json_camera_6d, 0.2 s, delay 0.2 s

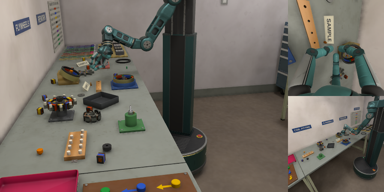R -317 -182 1747, -60 79 6, -76 -60 26, 16, tips 0 -17 153, 14 8 152, -14 8 152. Base. Camera 1321, -2 -94 -34
{"arm": {"position": [-0.317, -0.182, 1.747], "rotation": [-0.240, -0.109, -0.965, -0.759, -0.598, 0.257], "gripper": 0.016, "thumb": [0.000, -0.017, 0.153], "index": [0.014, 0.008, 0.152], "middle": [-0.014, 0.008, 0.152]}, "base": [0.000, 0.000, 0.000]}

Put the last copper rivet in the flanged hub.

{"arm": {"position": [-0.330, -0.141, 1.763], "rotation": [-0.403, -0.308, -0.862, -0.646, -0.571, 0.506], "gripper": 0.017, "thumb": [0.000, -0.017, 0.153], "index": [0.014, 0.009, 0.153], "middle": [-0.015, 0.008, 0.153]}, "base": [0.000, 0.000, 0.000]}
